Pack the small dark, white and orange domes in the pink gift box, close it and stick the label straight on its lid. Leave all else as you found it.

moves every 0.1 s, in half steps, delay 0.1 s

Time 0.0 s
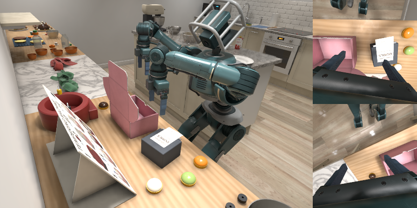C529 R487604520500600501537500407110e494560594 L505611433501600500537499407110e574567408

hold
B502500506
B505501521
B510501539
B514502553
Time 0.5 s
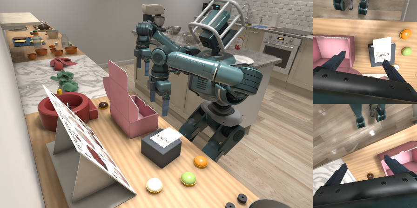C529 R486604516500600500541500409110e491560592 L507611430501600500541499409110e576567408

B515502558
B514502554
B511501541
B506501522
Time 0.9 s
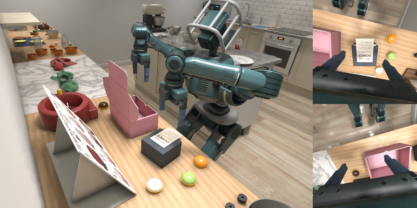C529 R485604496500600501555501416110e478560572 L519611414501600500555500416110e591567404

hold
hold
hold
hold
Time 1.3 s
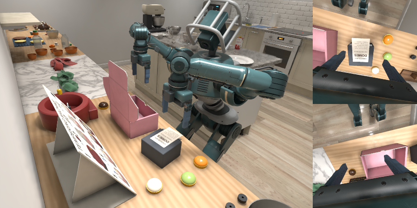C529 R485604493500600501557501418110e475560567 L521611412501600500557500418110e595567403

hold
L504502499500498500460
L517510492500492500500
L533520482500484500500
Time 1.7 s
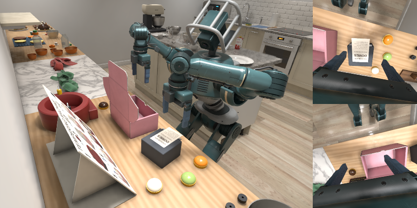C529 R485604493500600500557500418110e475560567 L522611412501600500558499418100e595567403

L553530471500476500500
L567540462500468500500
L578548457501462501500
L581554454500462500500
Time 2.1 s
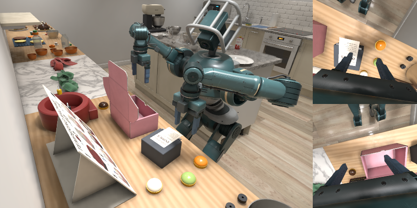C529 R485604493500600500557500418110e475560567 L534619405501600500573500431070e606572400

L571560461500464500500e576546495
L555564471500468500500e561540499
L536556482500476500500
L520546489500482500500
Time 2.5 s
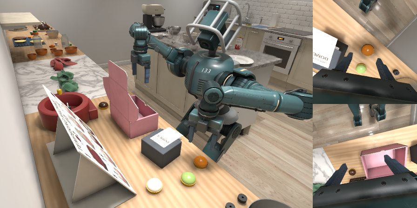C529 R485604493500600500557500418110e475560567 L548631398500600500587500452070e622583399

L507526496
hold
hold
hold
hold
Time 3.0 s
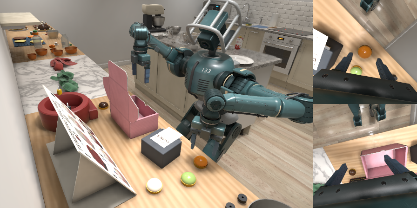C529 R485604493500600501557500418110e475560567 L550636397500600500590500457070e625586399

L500514497
L500530497
L501542499
L501544499500500500497
